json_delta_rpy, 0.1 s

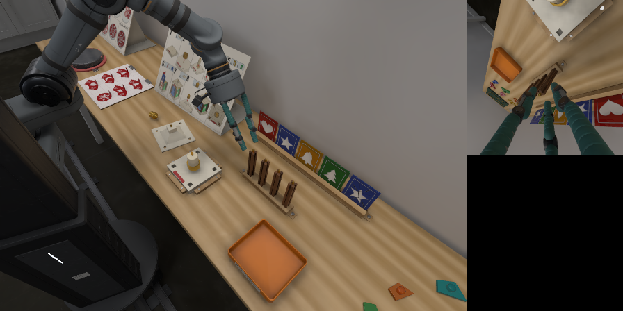R -100 -603 948, -53 -20 -83, 77 29 -56, 38. Base. Camera -571 -370 1490, 60 -25 -76, -36 -93 2

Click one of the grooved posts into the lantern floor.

{"arm": {"position": {"x": -2.4, "y": -1.5, "z": -3.6}}}
